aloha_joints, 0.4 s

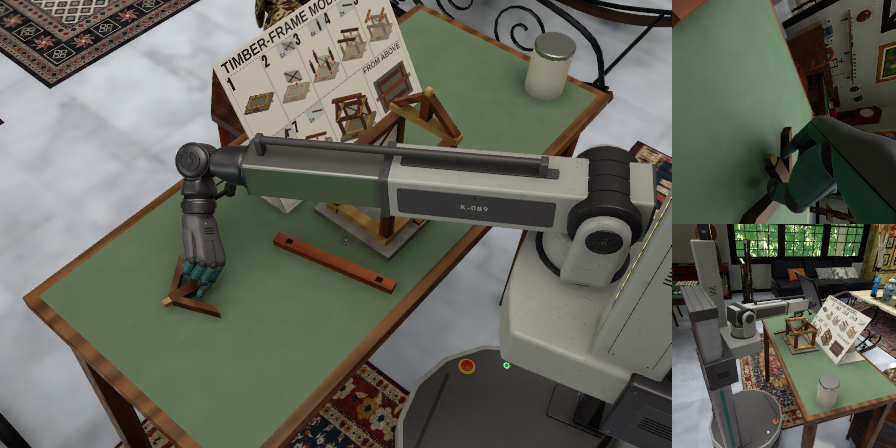R joints -12 83 227 46 -94 -148, 676 271 23, 26 45 -85, -86 51 1, 14, tips 15 24 122, 16 72 123, 7 34 79, -8 30 71, -18 30 63. Torso joints 697. Base. Camera 93 881 1188, 27 -57 -78, -90 -43 0
[-0.214, 1.442, 0.227, 0.797, -1.649, -2.590, 0.15, 0.015, 0.024, 0.122, 0.016, 0.072, 0.123, 0.007, 0.034, 0.079, -0.008, 0.030, 0.071, -0.018, 0.030, 0.063, 0.697, 0.000, 0.000, 0.000]

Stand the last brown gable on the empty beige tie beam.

[-0.245, 1.495, 0.228, 0.717, -1.646, -2.358, 0.23, 0.015, 0.019, 0.122, 0.015, 0.075, 0.123, 0.007, 0.036, 0.087, -0.008, 0.031, 0.076, -0.018, 0.031, 0.068, 0.697, 0.000, 0.000, 0.000]
